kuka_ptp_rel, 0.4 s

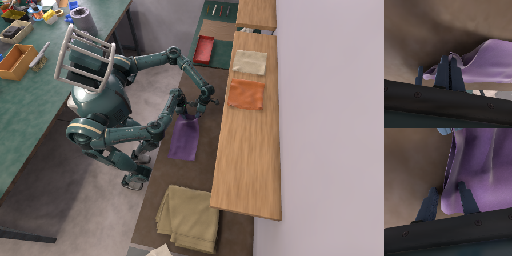R joints 83 -17 -100 69 73 -80 90, 423 174 795, 24 -1 -97, 0 -100 0, 36. L joints 93 31 -103 76 111 -83 -140, 504 153 843, -23 -16 -96, 0 -99 16, 2. Torso joints 313. Base. Camera 598 -609 1929, -9 52 -85, 99 17 0

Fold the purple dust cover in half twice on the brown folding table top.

R: PTP_REL {A1 0.01, A2 0.99, A3 0.16, A4 1.11, A5 -0.02, A6 0.13, A7 0.10}
R: GRIP(28.8)
L: GRIP(0.0)
